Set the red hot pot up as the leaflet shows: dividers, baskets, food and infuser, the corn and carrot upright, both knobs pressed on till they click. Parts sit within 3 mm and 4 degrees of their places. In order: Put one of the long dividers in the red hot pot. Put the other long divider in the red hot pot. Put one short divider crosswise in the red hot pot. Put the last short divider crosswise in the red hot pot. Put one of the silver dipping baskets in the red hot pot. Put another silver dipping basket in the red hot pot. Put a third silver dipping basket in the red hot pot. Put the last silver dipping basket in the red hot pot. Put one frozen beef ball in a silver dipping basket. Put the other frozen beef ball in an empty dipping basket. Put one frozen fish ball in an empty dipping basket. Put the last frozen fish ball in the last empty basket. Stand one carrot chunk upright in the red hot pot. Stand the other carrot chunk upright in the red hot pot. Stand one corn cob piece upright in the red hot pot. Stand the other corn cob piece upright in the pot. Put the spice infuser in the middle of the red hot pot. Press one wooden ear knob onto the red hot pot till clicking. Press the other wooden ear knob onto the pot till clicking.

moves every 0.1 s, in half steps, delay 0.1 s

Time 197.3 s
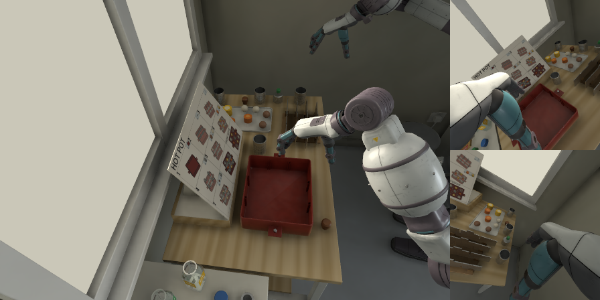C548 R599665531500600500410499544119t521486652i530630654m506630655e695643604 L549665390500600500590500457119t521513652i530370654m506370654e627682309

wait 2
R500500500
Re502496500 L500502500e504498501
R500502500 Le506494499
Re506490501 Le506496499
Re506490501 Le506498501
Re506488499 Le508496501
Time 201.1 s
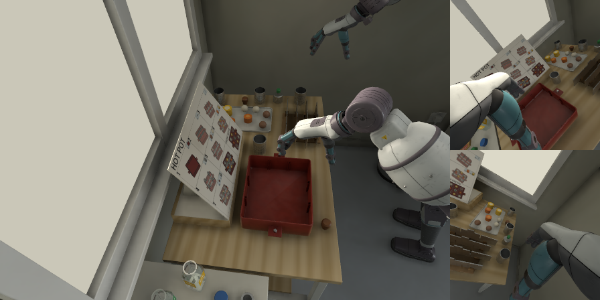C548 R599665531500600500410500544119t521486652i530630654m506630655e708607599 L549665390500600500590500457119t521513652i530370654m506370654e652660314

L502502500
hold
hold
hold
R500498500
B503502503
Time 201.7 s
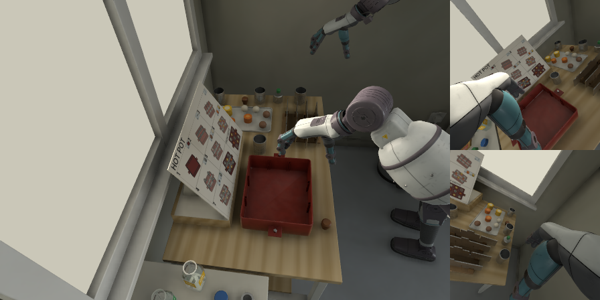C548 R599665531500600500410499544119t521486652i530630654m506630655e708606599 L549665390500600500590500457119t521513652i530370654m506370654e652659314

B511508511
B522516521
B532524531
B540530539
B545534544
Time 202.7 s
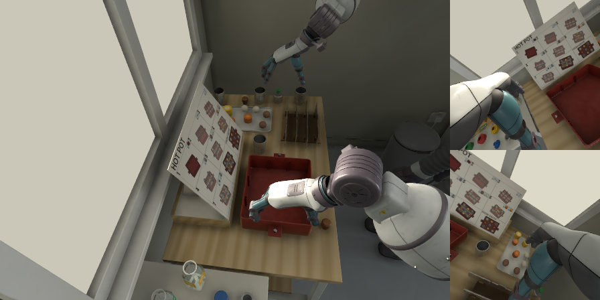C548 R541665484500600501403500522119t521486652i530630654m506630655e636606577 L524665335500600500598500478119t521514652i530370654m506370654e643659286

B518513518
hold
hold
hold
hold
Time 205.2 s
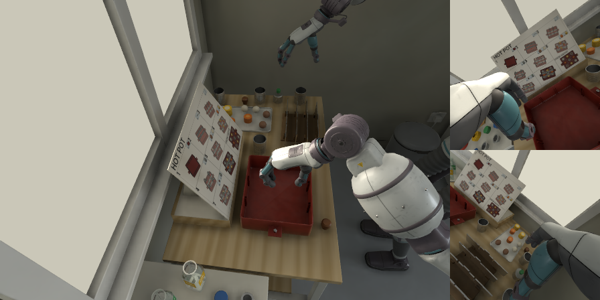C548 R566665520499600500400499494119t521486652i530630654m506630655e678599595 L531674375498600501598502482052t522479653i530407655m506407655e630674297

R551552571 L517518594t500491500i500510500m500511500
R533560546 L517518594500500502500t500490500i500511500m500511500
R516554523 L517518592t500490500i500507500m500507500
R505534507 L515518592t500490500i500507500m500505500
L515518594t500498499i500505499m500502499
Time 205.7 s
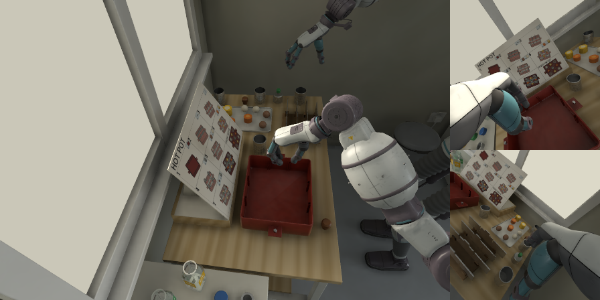C548 R576678533499600500400499490119t521486652i530630654m506630655e697599597 L535679400497600500598503483022t522464653i530422655m506422655e623683313

L517518594502502502500t501486496i500513496m500507498
L519518594t500498500i500501500m500502500
L519518592t500497500i500502500m500501500
L517516594t501487496i500507497m500504498
L517518594t499502501i500497501m500499501
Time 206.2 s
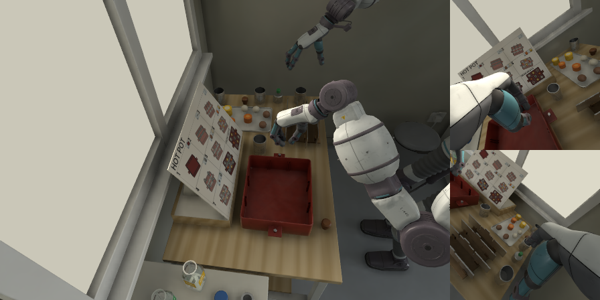C548 R576678533499600500400499491119t521486652i530630654m506630655e697599597 L540683424496600501598504482007t522456652i530430654m506427654e618690332

L517518594500500502500i500494502
L517518592e488512569
L517516592t500503501m500499500e488510569
L517518594502500502500e492510570
L519520594e494510572
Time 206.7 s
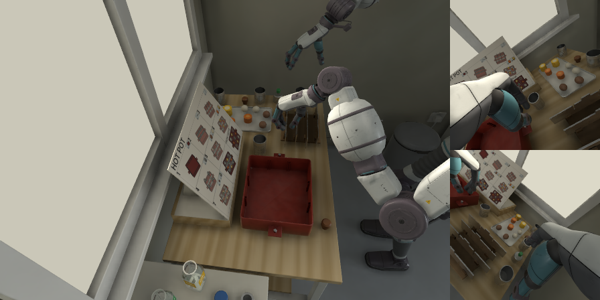C548 R576678533499600500400499491119t521486652i530630654m506630655e697599597 L544688449495600500598505482012t521458653i530426655m506426655e614694351

L519518594
L517518592
L517522592502502502500
L517528590
L516536586e506502558
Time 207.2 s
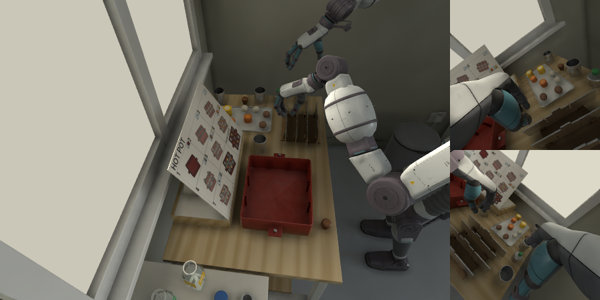C548 R576678533499600500400499491119t521486652i530630654m506630655e697599597 L549694473494600501598506481012t521458653i530426655m506426654e614696371

L513542577e506502550
L509544554e511504530
L507542530
L502522511502500502500
L502510502
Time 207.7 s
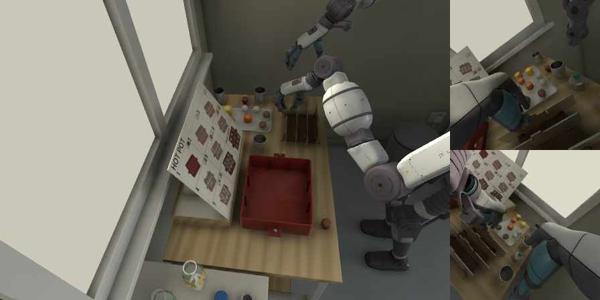C548 R576678533499600500400499491119t521486652i530630654m506630655e697599597 L552704488493600501598507481012t521459653i530426655m506426654e616697382

hold
hold
L498520498
L500538498t500497500i500502500m500502500
L500548498t500494500i500506500m500505500
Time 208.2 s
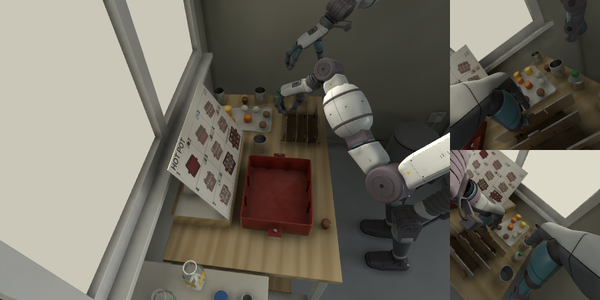C548 R576678533499600500400499491119t521486652i530630654m506630655e697599597 L551707488493600501598507481012t521458653i530426655m506426654e617697381

L500542500500500500500t500494500
L500528500t500494500i500506500m500505500
Lt500495500i500505500m500505500
L500502500t500499499i500502499m500502500
Lt501492497i500506498m500501499
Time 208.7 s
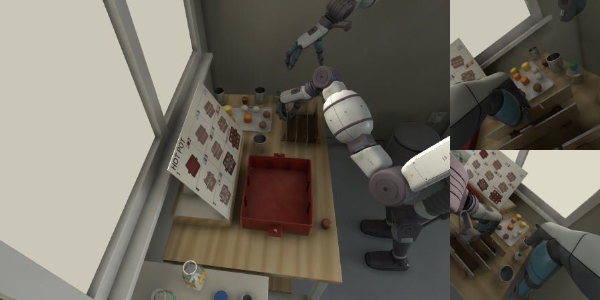C548 R576678533499600500400499491119t521486652i530630654m506630655e697599597 L551714488493600501598507481000t521453654i530432656m506432655e620699380

Lt502484494i500510495m500503497
L500500500t502480493i499513495m500505497
L500496500
L500482500i499513495e488494500
L500462500
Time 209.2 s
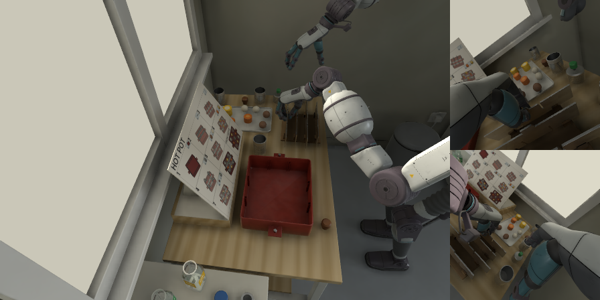C548 R576678533499600500400499491119t521486652i530630654m506630655e697599597 L552714488493600501598507481000t521451653i529433655m506432654e620699380

L500442500
L500428500
L497422491
L496424477e472482499
L493438446e474488471
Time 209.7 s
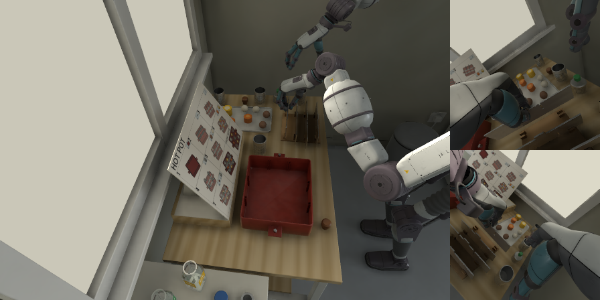C548 R576678533499600500400499491119t521486652i530630654m506630655e697599597 L551698487493600501598507481000t521451653i529433655m506432654e616696382

L488452417e485494445
L487474396498500500500e497500424
L485482394496500499500e502498417
L488494392e508500414
L485496394498498500500e511498411
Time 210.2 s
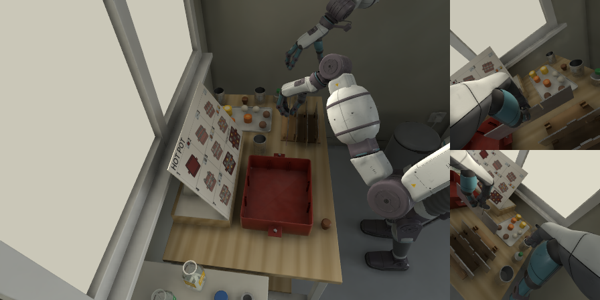C548 R576678533499600500400499490119t521486652i530630654m506630655e697599597 L548688464493600500598507481000t521451653i529433655m506432654e613695368

L485500394498498500500
L485498394
L485500394496500499500
L486502392e522484406
L485500394e524480405
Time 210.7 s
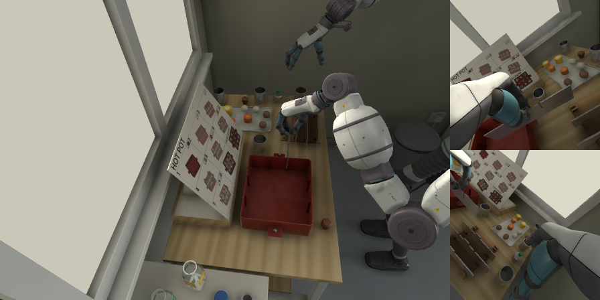C548 R576678533499600500400499491119t521486652i530630654m506630655e697599597 L544688436493600498598507481000t521451653i529433655m506432654e617694344

L485500394498498500500e530478406
L485500394e531478410
L486502392496498501500
L487506394
L487506398
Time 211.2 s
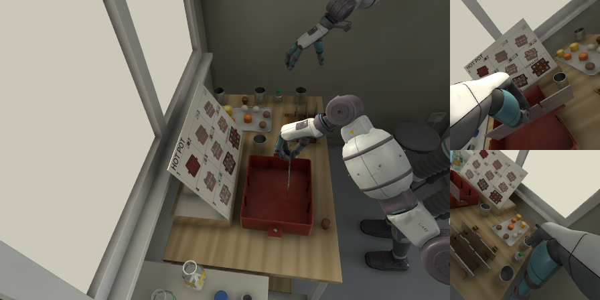C548 R576678533499600500400499491119t521486652i530630654m506630655e697599597 L541689408492600496598507482000t521451653i529433655m506432654e625688320

L489514419
L494518442498500500500
L497512471
hold
hold
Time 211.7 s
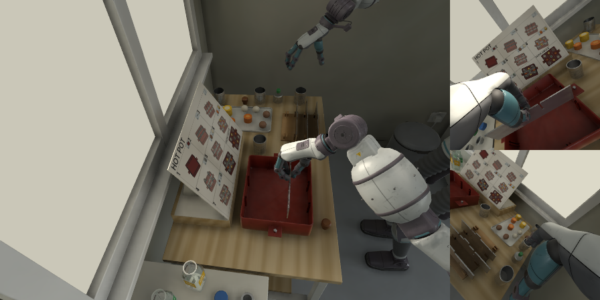C548 R576678533499600500400499491119t521486652i530630654m506630655e697599597 L538692392492600496598507482000t521451653i529433655m506432654e634683305

hold
L500504500500498500500
L500510498
L502514500502498498500
L502512500502498498500
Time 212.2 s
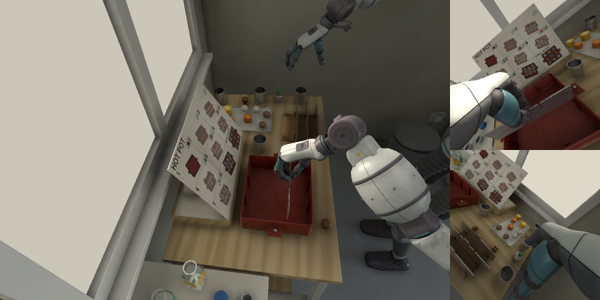C548 R576678533499600500400499491119t521486652i530630654m506630655e697599597 L538693392492600496598507483000t521451653i529433655m506432654e634683305

L500512502
L500512502
L501510504502500500500
L502506502504500499500
L500504500504500499500
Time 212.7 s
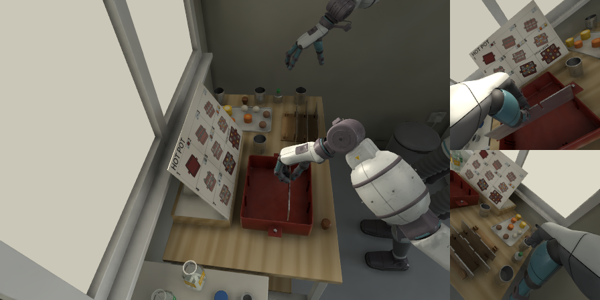C548 R576678533499600500400499491119t521486652i530630654m506630655e697599597 L539696393493600497599506484000t521451653i529433655m506432654e636684305

L498506498504500499500
L499508496506500499500
L501508496
L501508496
L500508500
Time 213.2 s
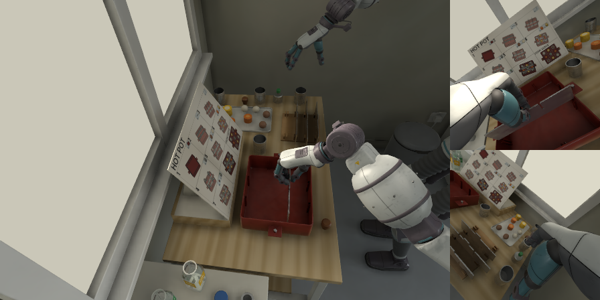C548 R576678533499600500400499491119t521486652i530630654m506630655e697599597 L539698392494600501599506484000t521451653i529433655m506432654e639685304

hold
L500502500
hold
hold
L500502500
L500504500
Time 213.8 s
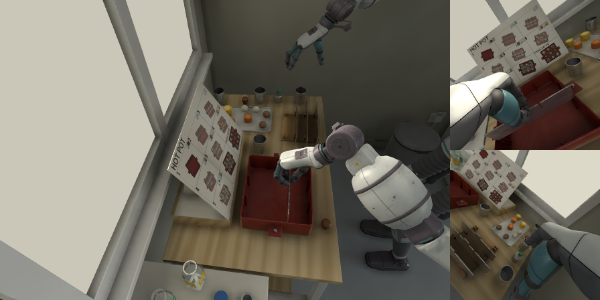C548 R576678533499600500400499491119t521486652i530630654m506630655e697599597 L539699392494600501599506484000t521451653i529433655m506432654e639685304

L500508500
L500512500
L502514500e505498495
L502514500
L500508500
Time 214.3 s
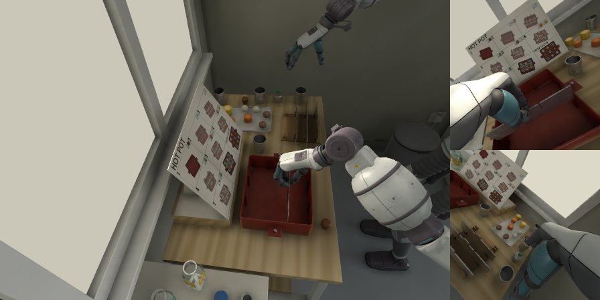C548 R576678533499600500400499491119t521486652i530630654m506630655e697599597 L539702392494600501599506484000t521451653i529433655m506432654e640685304

hold
hold
hold
L500520500
L500538500
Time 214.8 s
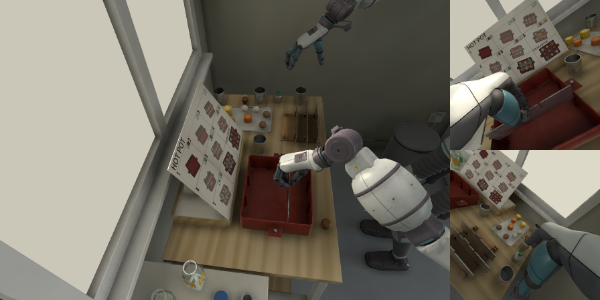C548 R576678533499600500400499491119t521486652i530630654m506630655e697599597 L538703392494600501599506484000t521451653i529433655m506432654e641685304

L500550500
L500542500
L500534500
L500522500
L500512500
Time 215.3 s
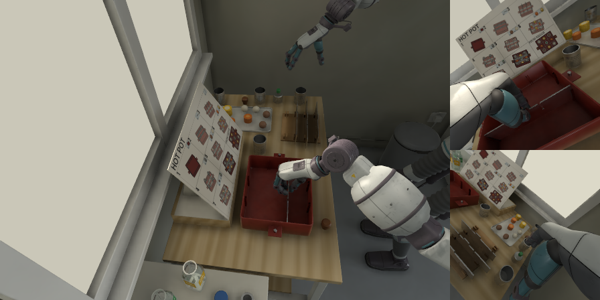C548 R576678533499600500400499491119t521486652i530630654m506630655e697599597 L538714392494600501599506484000t521451653i529433655m506432654e645687305

hold
hold
Lt502487496i500510496m501504498
Lt500496499i500504499m500501500
Lt500501500i500499500m500499500
hold
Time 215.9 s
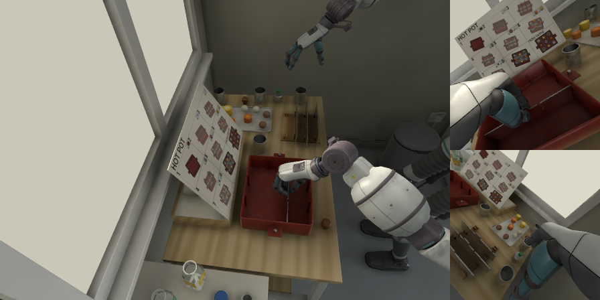C548 R576678533499600500400499491119t521486652i530630654m506630655e697599597 L538715392494600501599506484000t521452653i530433655m506432654e645687305

L500500500i500499500m500499500
Lt500500499i500499500m500499500
Lt500503500i500497500m500497500
Lt500506500i500494500m500495500
hold
Li500497500m500498500
Lt501501500
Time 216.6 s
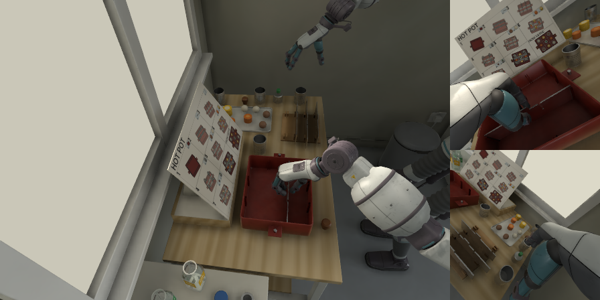C548 R576678533499600500400499491119t521486652i530630654m506630655e697599597 L538715392494600501599506484011t521458653i530426655m506426654e645687305

hold
hold
hold
L500496500
L500472500
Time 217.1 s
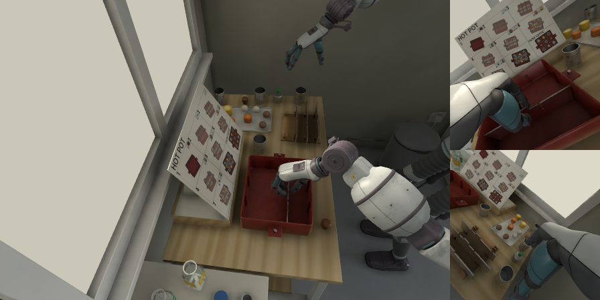C548 R576678533499600500400499491119t521486652i530630654m506630655e697599597 L538715392494600501599506484013t521458653i530425655m506426654e645687305

L502446500
L512436510
L528444525
L549464547
L564482568e499522532
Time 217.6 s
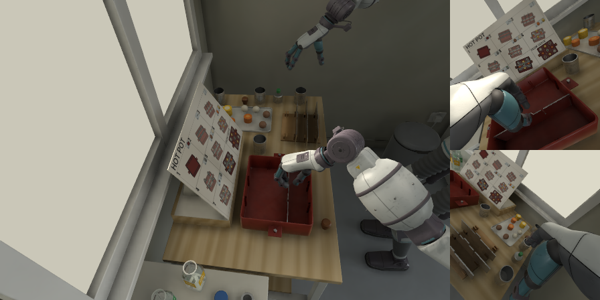C548 R576678533499600500400499491119t521486652i530630654m506630655e697599597 L541703394494600501599506484013t522458653i530425655m506426654e642687305

L561496585500502500500
L549498595
L540500602
L535500603
L533500605500502500500
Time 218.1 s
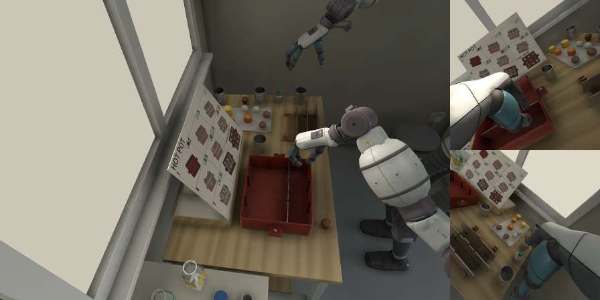C548 R576678533499600500400499491119t521486652i530630654m506630655e697599597 L555701416493600502598507484013t522458653i530425655m506426654e640695320

L529500604e474528591
L527500606500502500500e473522591
L525500606e476520593
L527500606500502500500e482518596
L527500606e486514595
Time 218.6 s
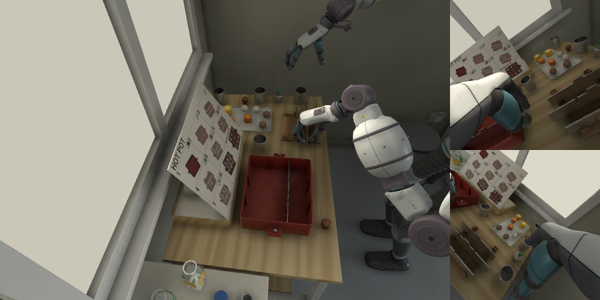C548 R576678533499600500400499491119t521486652i530630654m506630655e697599597 L563701443493600501598507483013t522458653i530425655m506426654e634702344

L527500606e488510595
L525500606500502500500e490506594
L525508604500502500500e495504590
L523508601e498500585
L521514583e503500563
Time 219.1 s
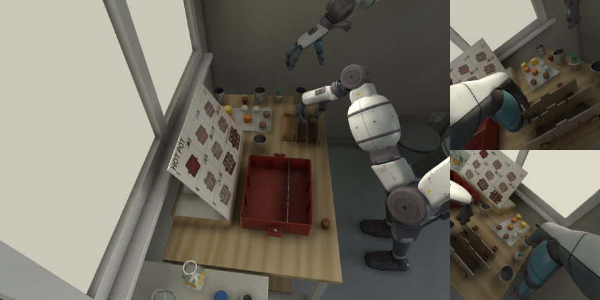C548 R576678533499600500400499491119t521486652i530630654m506630655e697599597 L570702471493600501598507482013t522459653i530425655m506426654e631705369

L515516557
L508512528
hold
hold
hold
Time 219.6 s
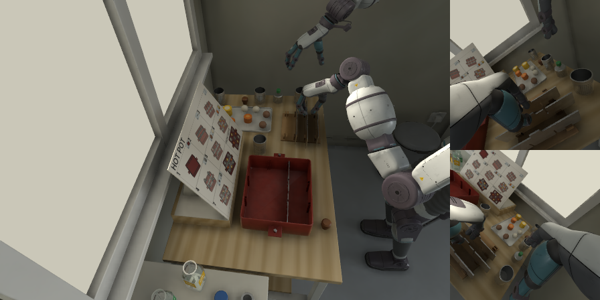C548 R576678533499600500400499491119t521486652i530630654m506630655e697599597 L573705484493600501598507481013t522459653i530425655m506426654e632705380

L498520502
L497540504t500498500i500503499m500502500
L498550502t500495500i500507499m500505500
L500542500i500506500
L500528498t500496500i500504500m500505500
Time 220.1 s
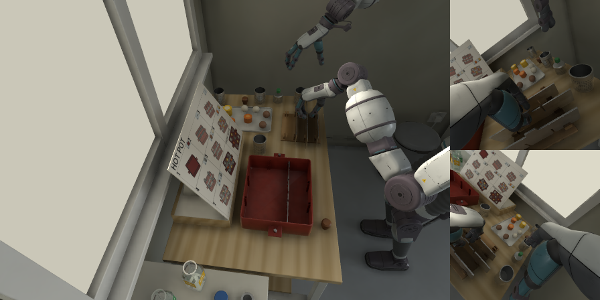C548 R576678533499600500400499491119t521486652i530630654m506630655e697599597 L573711484493600501598507481008t522457653i530429654m506428654e635706378

Lt500496500i500505500m500505500
Lt500496500m500505500
Lt500494498i500504498m500501499
Lt501487495i500507496m501502497
Lt502481493i499511495m501504497
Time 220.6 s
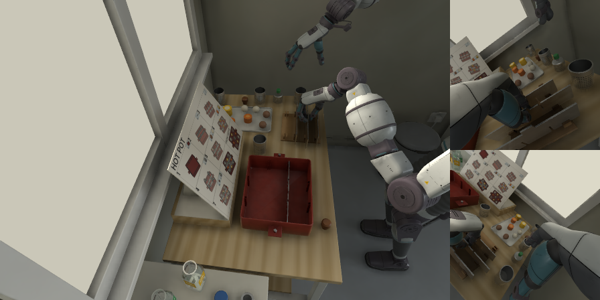C548 R576678533499600500400499491119t521486652i530630654m506630655e697599597 L573714484493600501598507481000t522453654i530434655m505433655e636706377

L500496500t502483493
L500480500m500506498e488496502
L500460500t502484494i500512495
L500438500
L498422498500502500500
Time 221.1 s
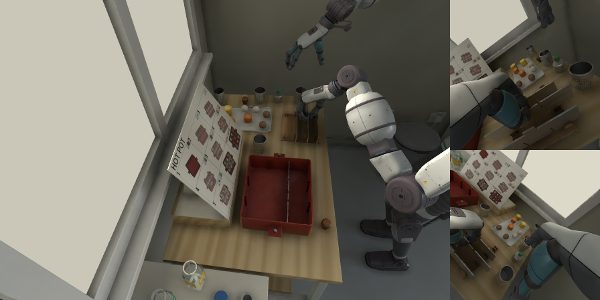C548 R576678533499600500400499491119t521486652i530630654m506630655e697599597 L573711484493600501598507481000t522451652i529433654m506433654e634706377

L492418487e466486519
L482424473e463484506
L467442446e465486480
L452458421498498500500e471488455
L445476406e478492436
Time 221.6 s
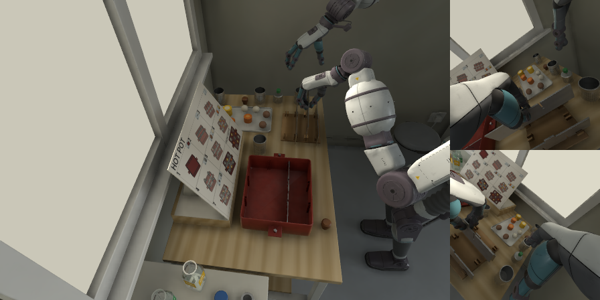C548 R576678533499600500400499491119t521486652i530630654m506630655e697599597 L569692478493600502598507481000t522452653i530434654m506433654e627702379

L441486403e484490426
R500500500 L442496401496500499500e487490423
L443498403e491488421
L443500403498498502500e495488422
L441498403498498502500e497486422
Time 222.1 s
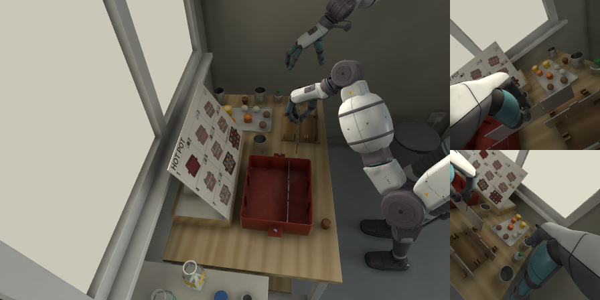C548 R576678533499600500400499491119t521486652i530630654m506630655e697599597 L554689453493600500598507481000t522452653i530434654m506433654e622700360

L441500403e499484425
L441498403e499482425
L443500403498498502500e500480427
L443500403
L441498403498500502500
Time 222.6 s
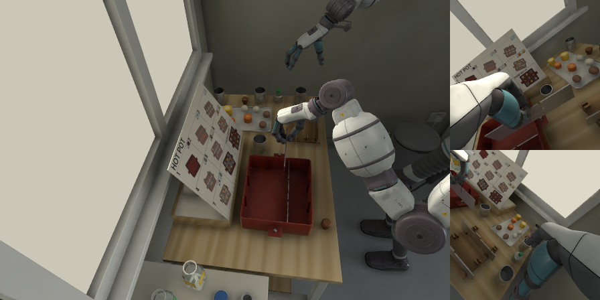C548 R576678533499600500400499491119t521486652i530630654m506630655e697599597 L539689428493600498598507482000t522452653i530434654m506433654e622696341

L443502403498500500500
L443504403496498499500
L445508407
L454514425
L469518446500500502500
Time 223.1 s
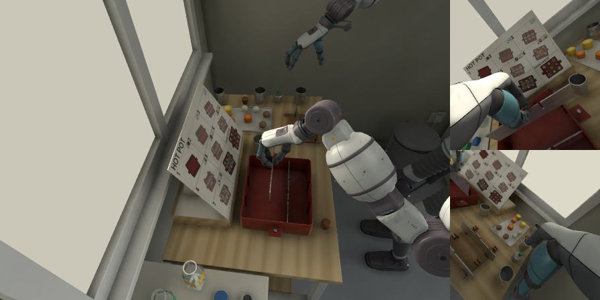C548 R576678533499600500400499491119t521486652i530630654m506630655e697599597 L524689403493600496598506482000t522452653i530434654m506433654e623689325

L484512473
hold
hold
L502500502
hold
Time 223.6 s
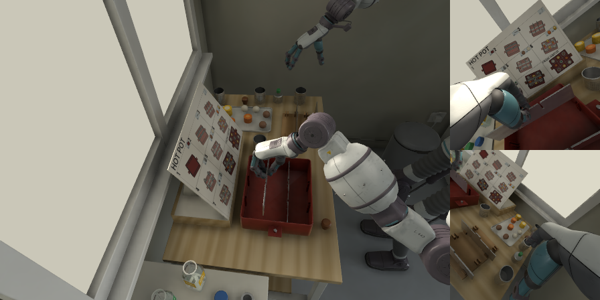C548 R576678533499600500400499491119t521486652i530630654m506630655e697599597 L519692395492600496598507482000t522452653i530434654m506433654e625688320

hold
L502510498498498502500
L504520499
L504522501
L502516502e505500495
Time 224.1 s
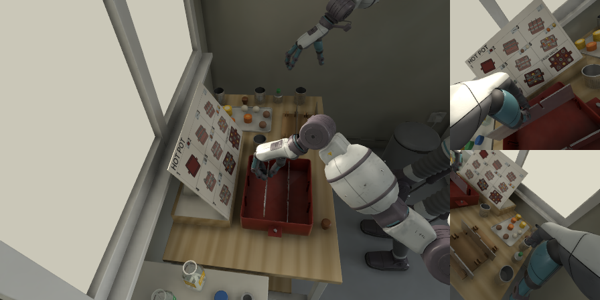C548 R576678533499600500400499491119t521486652i530630654m506630655e697599597 L520695395491599495598508483000t522452653i530434654m506433654e626689320

L500510502
L500506502502500500500
L500504500506500499500
L500506498506500499500
L499506496506500499500
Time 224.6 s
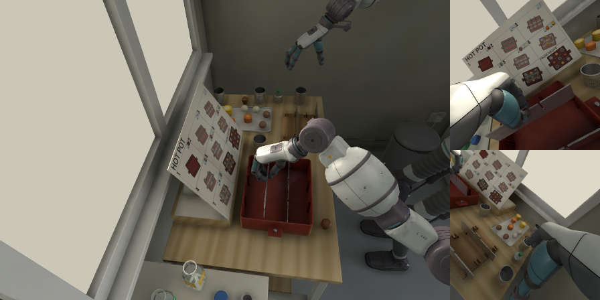C548 R576678533499600500400499491119t521486652i530630654m506630655e697599597 L520697395492600497598508483000t522452653i530434654m506433654e627689319

L499508496
L500508498
L502508500
L500506500i499511496m500506496
hold
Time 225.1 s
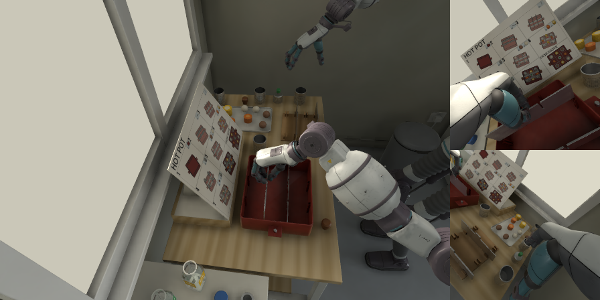C548 R576678533499600500400499491119t521486652i530630654m506630655e697599597 L520699395492600499598508484000t522452653i530434654m506433654e629690319

hold
hold
L500498498502502500500
L500500498504504501500
L500502498
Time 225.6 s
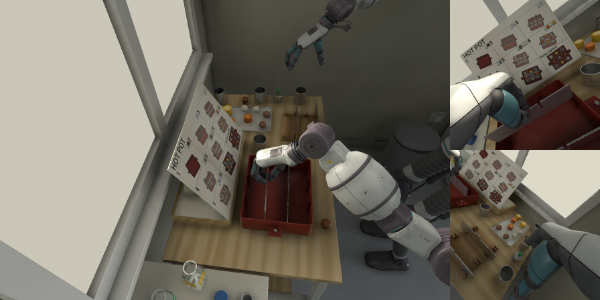C548 R576678533499600500400499491119t521486652i530630654m506630655e697599597 L520699395492600500598508483000t522451652i529434654m505433653e629690319

L500506500
L500508500
L500512500
L500514500
L500514498
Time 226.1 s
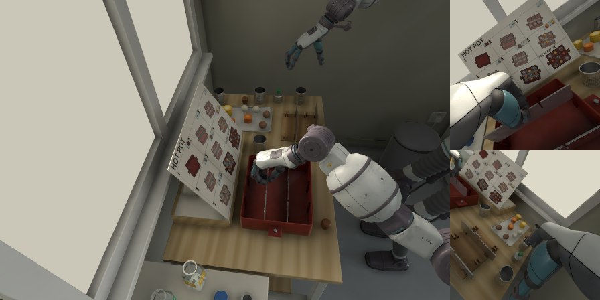C548 R576678533499600500400499491119t521486652i530630654m506630655e697599597 L520702395492600501598508482000t522451652i529434654m505433653e631690318

L500510498
hold
L500500500
hold
L500502500m501505498
L500518500
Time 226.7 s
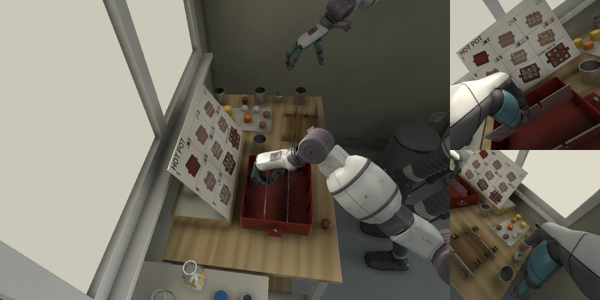C548 R576678533499600500400499491119t521486652i530630654m506630655e697599597 L520703395492600501598508482000t522451652i529434654m505433653e632691318

L500538500
L500548500
L500544498500500500500
L500534500
L500524500
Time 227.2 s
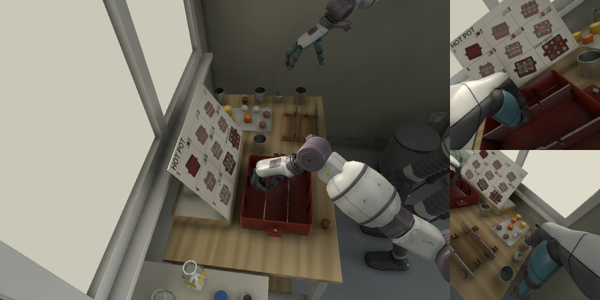C548 R576678533499600500400499491119t521486652i530630654m506630655e697599597 L520713395492600501598508482000t522451652i529434654m506433654e635692319

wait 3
L500500500t501488496i500509497m500504498
Lt500496499i500503499m500501500
Lt500501500i500499500m500499500
hold
Li500499500m500499500
Lt500500499i500499500m500499500
